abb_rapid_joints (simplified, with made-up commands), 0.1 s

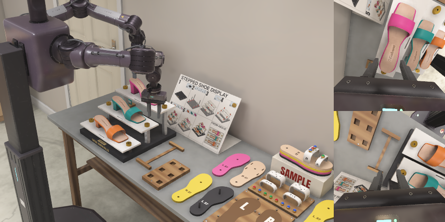R joints 103 69 -121 113 -71 -3 102, 407 -327 218, 0 0 -100, -51 86 0, 36. L joints 106 -5 -116 63 -72 25 -95, 544 -45 301, 1 0 -100, -96 -26 -1, 56. Torso joints 878. Base. Camera -653 -1532 1106, 61 64 -48, 73 -69 1
T_ROB_R: MoveAbsJ [103.4,68.7,-121.0,112.9,-71.0,-2.8,101.6], v10, fine, tool0;
T_ROB_R: g_MoveTo 35.6;
T_ROB_L: MoveAbsJ [105.5,-5.3,-115.7,63.4,-72.0,25.3,-95.4], v10, fine, tool0;
T_ROB_L: g_MoveTo 55.9;
Set_torso [877.7];
Set_base [0.0,0.0,0.0];

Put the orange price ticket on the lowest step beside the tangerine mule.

T_ROB_R: MoveAbsJ [103.5,68.9,-120.9,113.1,-71.1,-2.8,101.6], v10, fine, tool0;
T_ROB_L: MoveAbsJ [105.2,-3.3,-115.0,64.5,-72.7,24.2,-87.5], v80, fine, tool0;
T_ROB_L: g_MoveTo 48.8;
Set_base [0.2,0.1,0.0];
